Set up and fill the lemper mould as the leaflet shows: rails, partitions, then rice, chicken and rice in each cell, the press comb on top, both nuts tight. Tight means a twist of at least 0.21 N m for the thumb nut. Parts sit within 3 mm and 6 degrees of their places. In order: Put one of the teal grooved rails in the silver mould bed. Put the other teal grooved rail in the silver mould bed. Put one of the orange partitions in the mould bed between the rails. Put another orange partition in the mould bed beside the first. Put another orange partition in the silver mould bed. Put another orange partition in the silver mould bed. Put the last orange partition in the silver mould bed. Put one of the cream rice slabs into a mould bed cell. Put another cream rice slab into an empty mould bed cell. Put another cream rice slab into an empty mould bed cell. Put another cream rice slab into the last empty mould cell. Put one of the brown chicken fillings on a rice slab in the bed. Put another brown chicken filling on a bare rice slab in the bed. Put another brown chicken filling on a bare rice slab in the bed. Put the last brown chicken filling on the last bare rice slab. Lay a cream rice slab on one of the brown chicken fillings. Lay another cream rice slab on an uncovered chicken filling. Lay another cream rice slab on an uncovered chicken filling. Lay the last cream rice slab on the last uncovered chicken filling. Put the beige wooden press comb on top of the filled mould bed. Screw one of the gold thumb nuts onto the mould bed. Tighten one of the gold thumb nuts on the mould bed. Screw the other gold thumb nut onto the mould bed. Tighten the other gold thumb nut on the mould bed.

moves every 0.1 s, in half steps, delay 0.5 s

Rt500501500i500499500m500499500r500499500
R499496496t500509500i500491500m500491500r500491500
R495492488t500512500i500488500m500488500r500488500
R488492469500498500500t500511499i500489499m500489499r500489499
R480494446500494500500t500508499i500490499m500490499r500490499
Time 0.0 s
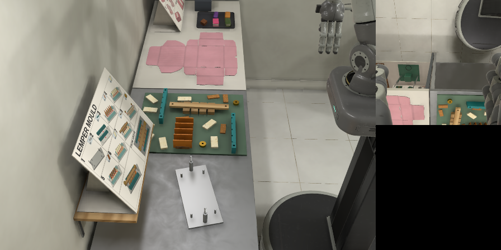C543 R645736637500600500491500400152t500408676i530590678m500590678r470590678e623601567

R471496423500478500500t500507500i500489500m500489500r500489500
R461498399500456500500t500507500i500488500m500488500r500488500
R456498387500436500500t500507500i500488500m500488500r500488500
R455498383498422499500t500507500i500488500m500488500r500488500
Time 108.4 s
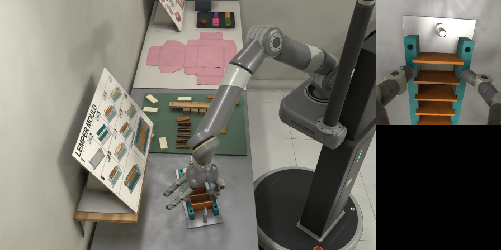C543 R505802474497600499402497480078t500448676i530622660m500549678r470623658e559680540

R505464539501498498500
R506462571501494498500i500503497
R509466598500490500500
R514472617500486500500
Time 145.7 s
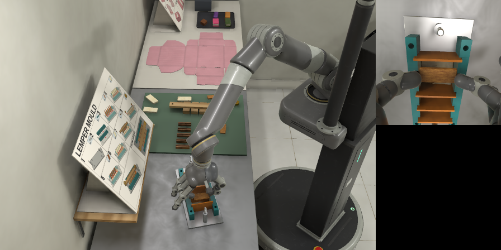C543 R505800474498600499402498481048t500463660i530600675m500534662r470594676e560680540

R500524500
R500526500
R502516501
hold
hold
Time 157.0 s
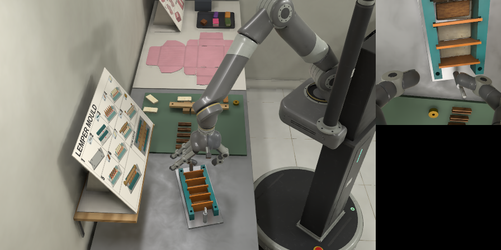C543 R511794515497600500400497506054t500460663i530623659m500538665r470621660e571661562

R527498621501552498500r500503497
R527498621501554498500r500504496
R527500621501554498500
R529504621502552499500
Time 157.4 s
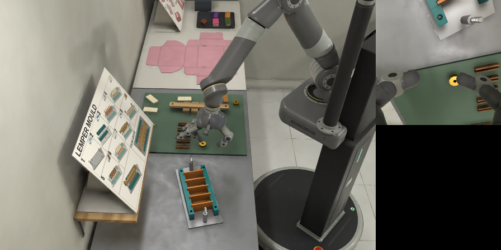C543 R517793541497600501409497541054t500460663i530625657m500538665r470622660e582653571

R530504619502552501500
R528506619502550501500
R529508621500548500500
R527510621500544500500
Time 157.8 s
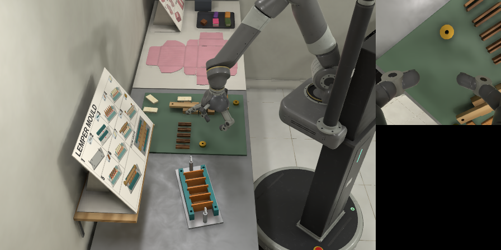C543 R524793568499600501433498574054t500460663i530625657m500538665r470621660e589649578

R528512619502542499500
R528518619502538499500
R526522616502532501500
R525524601502524501500
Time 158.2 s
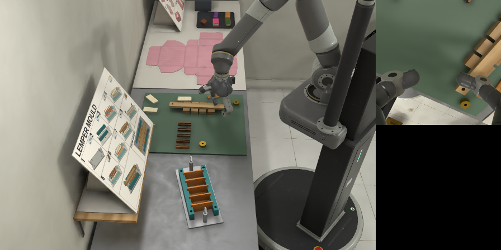C543 R530794595499600501466498594054t500460663i530625657m500538665r470621660e592648585

R519526578502516501500
R512526551
R506524529
R503512511
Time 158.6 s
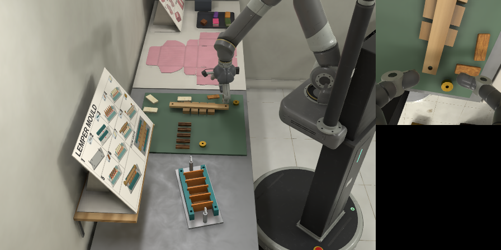C543 R536798621500600502495498600054t500460663i530625657m500538665r470621660e591651594

R501504502
hold
hold
R500494500500506500500t500508495m500492495r500503497
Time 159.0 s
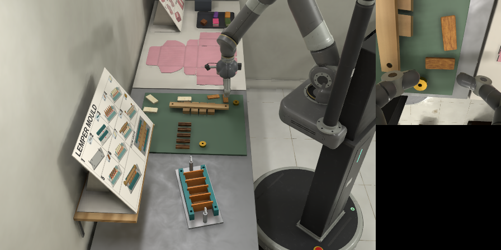C543 R539804633500600502502498600054t500460663i530625657m500538665r470621660e588654601

R501490498500512500500t500512495m500488495
R499490498500528500500
R499494496500546500500m500493498r500504496
R500496494498566499500
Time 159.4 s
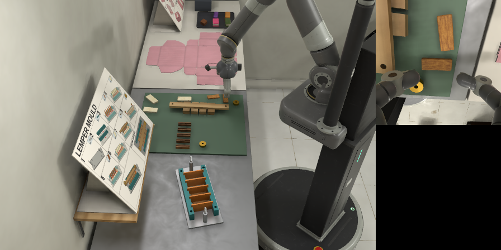C543 R540804634500600502502498600054t500460663i530625657m500538665r470621660e588655601

R502498492498578499500t500502500
R502500494500584500500r500503497e489502482
R502502494500586500500
R502504494500588500500r500503497
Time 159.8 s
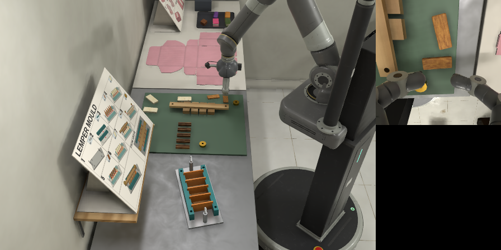C543 R539802633500600502523498597032t500471658i530625657m500526661r470620661e588654598

R499506496500586500500r500503497
R499506498500574500500r500503497
R501506498500560500500r500503497
R502506499502544501500r500503497
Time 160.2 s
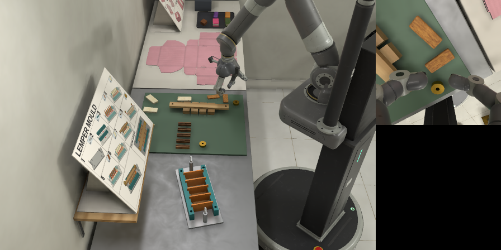C543 R540802632501600501582499557029t500473658i530625657m500525660r470619662e585654594

R501504498502528501500r500504496
R500502500500512500500
Rr500506495
R499500502500500500500
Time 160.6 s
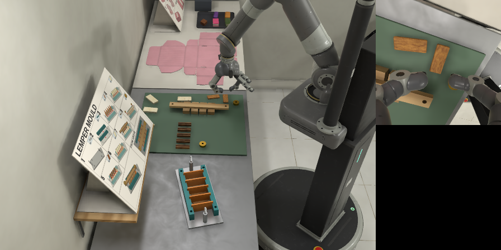C543 R540803631501600500599499512029t500473658i530625657m500525660r470617664e581655590

hold
R500502500r500505496
R500518500r500505496
R500534500r500505496
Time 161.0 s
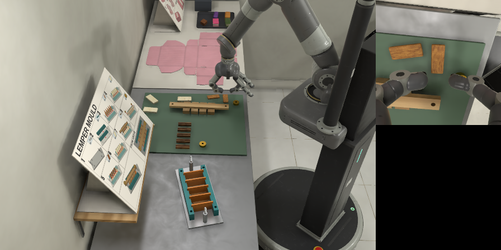C543 R540804631501600500600499499029t500473658i530625657m500525660r470616665e580656589

R500542500r500505496
R500542500
R502534501
R500522500
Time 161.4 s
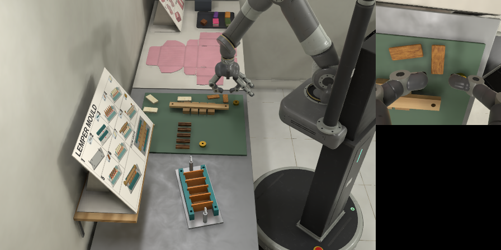C543 R540806631501600500600499498029t500473658i530625657m500525660r470620661e579657589

R500510500r500502498
hold
hold
Rt500504500m500496500r500502498
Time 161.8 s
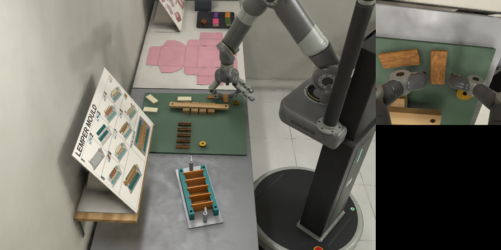C543 R540815631501600500600499499029t500473658i530625657m500525660r470623658e573661593

Rt500505500m500495500
Rm500495500
Rt500504500m500495500
Rt500503500m500495500
Rt500498500m500499500
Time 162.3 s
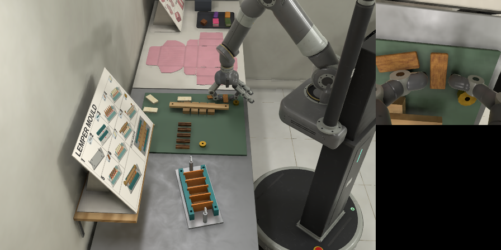C543 R540816631501600500600499499028t500473658i530625657m500524660r470623659e573662593

Rt500500498i500498502m500497498r500501499
Rt500501498i500493506m500496497r500498501
Rr500496503
R500498500t500503499i500492506m500496499r500496503
R500494500i500492506m500496499r500498501
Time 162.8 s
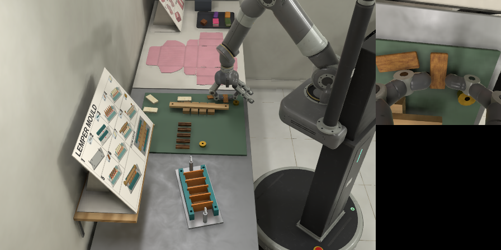C543 R540816631501600500600499499019t500477659i530625657m500519661r470622659e573662593

R500486500t500504499i500492506m500495499r500499501
R501478496i500492505m500494498r500499501
R498470479t500505498i500492505r500499501
R496466457i500492505m500493497r500498501
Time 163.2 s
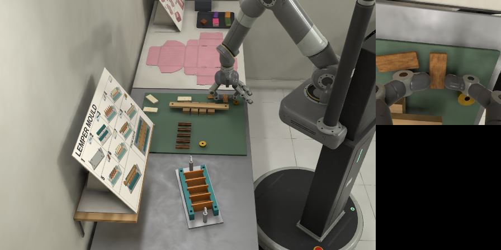C543 R540816631501600500600499499018t500477657i530618663m500518659r470614666e573662593

R491470431i500492505r500497502
R489478409i500492505
R489486397i500494503r500496502
R490494393r500498501
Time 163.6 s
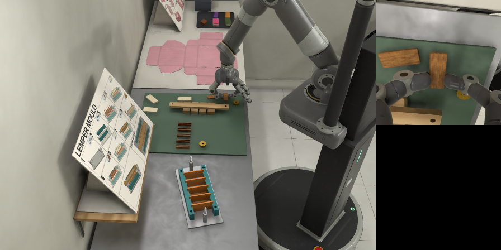C543 R540811629501600500600499499017t500478658i530608669m500518660r470611668e576659590

R489506395r500498501e505494456
R488516399i500497501r500496502
R490524412
R493528431
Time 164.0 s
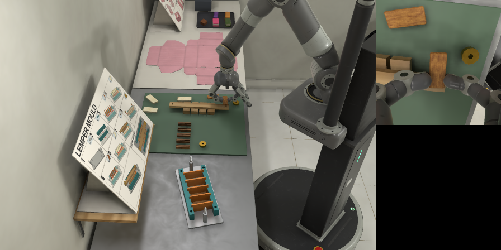C543 R537806611501600500600499499017t500478658i530599675m500518660r470608670e580654578

R495528459r500496502
R497524480
R498516493i500499500r500496502
R501510498
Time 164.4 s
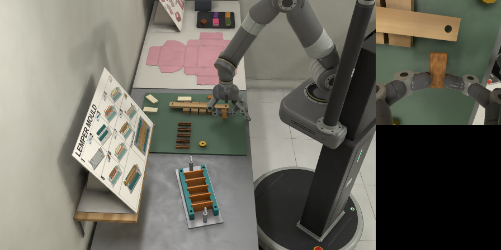C543 R535809589501600501600499498017t500478658i530596676m500518660r470603673e579655568

R502508499
hold
hold
Rt500503499i500499501m500494498r500498501
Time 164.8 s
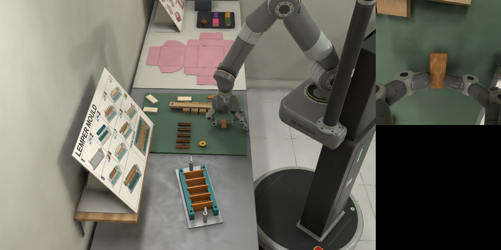C543 R534814583502600500600498499017t500478658i530596675m500518660r470600674e575657565

R502502501t500501499m500498499r500499500
R502500501t500499500i500500499m500501500r500501500
R502496501t500498500i500500499m500503500r500501500
R500490500t500496500i500500499m500504500
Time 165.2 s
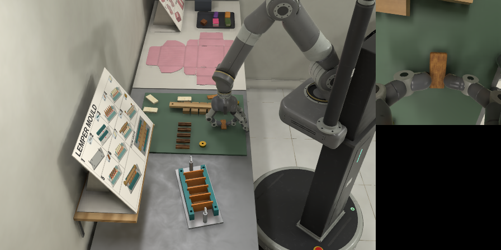C543 R534814583503600501600497499017t500478658i530596675m500518660r470599675e575658565

R500482500t500495500i500500501m500505500r500499500
R502472501t500494500i500510495m500508500r500511493
R502466501i500519490r500518488
R500476500i500517490r500519487
Ri500518488r500514489
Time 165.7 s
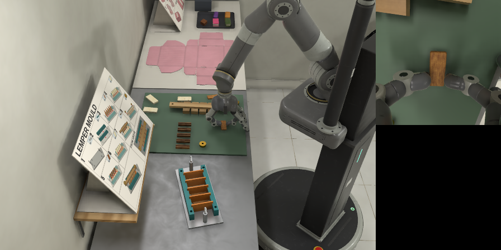C543 R534813583502600500600498499020t500476658i530596674m500520660r470600674e576657565

Rr500509493
Ri500509493
Rt500497500m500503500r500503498
R500496500500494500500t500493501m500507501
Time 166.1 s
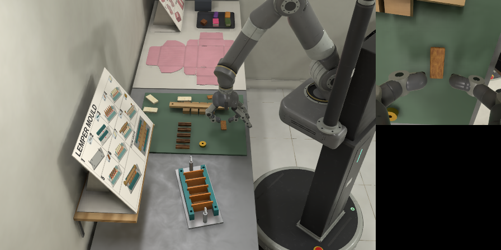C543 R534807583501600500600499499033t500471658i530612667m500527660r470615665e581654565

R500492500500486500500
R500490500500468500500i500501499m500505500r500501499
R500494500500448500500
R500496500500428500500
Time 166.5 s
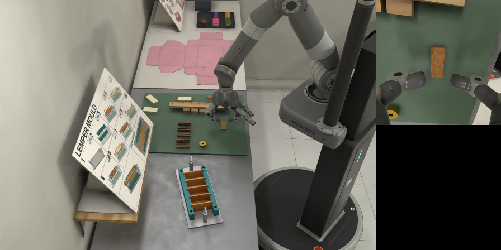C543 R534807583501600500600499499036t500469658i530623658m500529660r470624657e581654565

R500496500500414500500
R500496500500406500500
R500496500500404500500
R500496500500404500500
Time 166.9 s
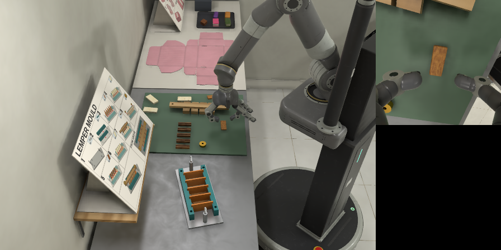C543 R534806583501600500597499523047t500464659i530624657m500534661r470623658e583653567

R501496502500404500500
R501496502500404500500
R500498500501404498500
R500498500501404498500
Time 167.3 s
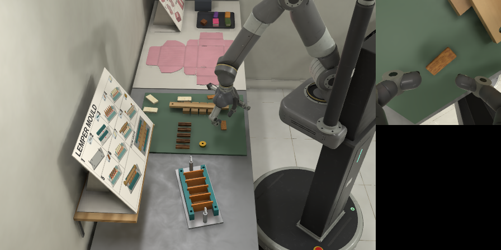C543 R534805583500600501560499580048t500463659i530624657m500535661r470623658e584651572

R500498500498404499500
R501496502498404499500
R501498502500404500500
R500498500500404500500
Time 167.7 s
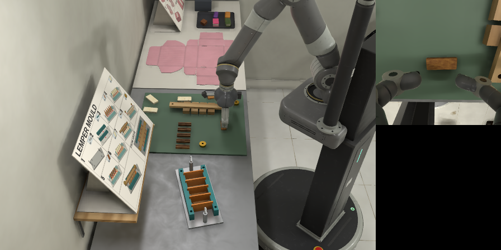C543 R534804583500600502480498598048t500463659i530624657m500535661r470623658e586651577

R499498502500404500500e508502538
R499498504500404500500
R501498504500404500500
R499498502498404499500
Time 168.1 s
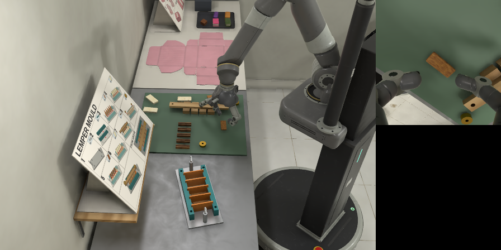C543 R534804583499600501425498566048t500463659i530624657m500535661r470623658e587651584

R499498502498404499500
R499500504500404500500
R501502504500404500500
R499502504500404500500
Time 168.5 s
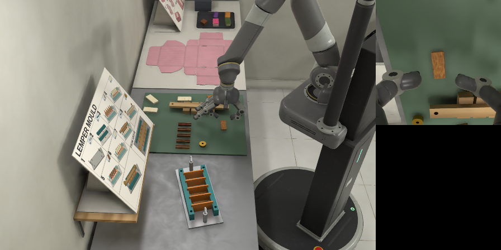C543 R534803584498600500400498497048t500463659i530624657m500535661r470623658e589651591

R499502504500406500500
R501502502500418500500
R499502502500434500500
R499504502500452500500
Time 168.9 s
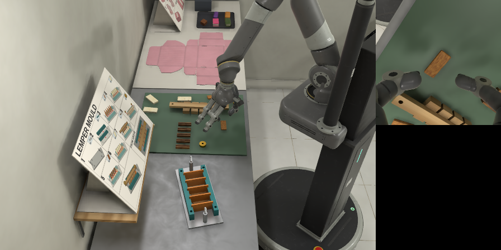C543 R534803584499600499429498430048t500463659i530624657m500535661r470623658e590653599

R500504500500470500500
R500502500500486500500
R500500500
hold
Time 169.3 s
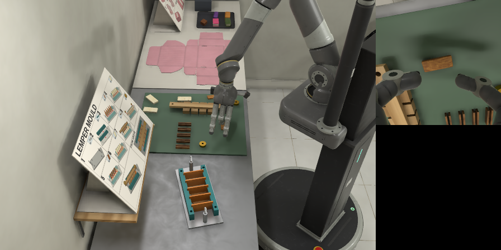C543 R534804585499600498485498401048t500463659i530624657m500535661r470623658e590655606

hold
R500516500t500496505m500503505
R500534500498500499500
R498540501t500497504
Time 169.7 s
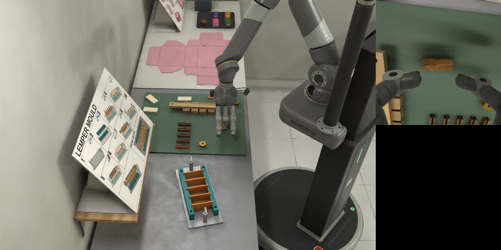C543 R534804585500600498499498400048t500463659i530624657m500535661r470623658e590656608

R499536502500500500500
R501528498
R501522498
hold
R502502501t500500499
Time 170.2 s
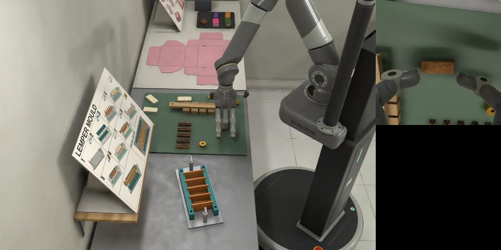C543 R534810585500600497499497400055t500460663i530624657m500538665r470623658e585660609

hold
hold
Rt500503498i500499501m500496499r500501499
Rt500504498i500494505m500494498r500498502
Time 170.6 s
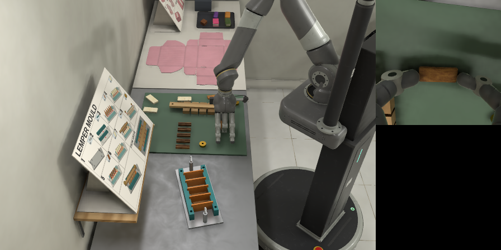C543 R534815585500600498499498400055t500460663i530624657m500538666r470623658e581662609

R500500500i500493506r500496503
R500496500i500492506m500495499r500496503
R500494500i500493505r500497502
R500492500i500494504
R500488500t500502500i500496503m500497499r500503498
R500482500t500503499i500495503m500496498r500503498
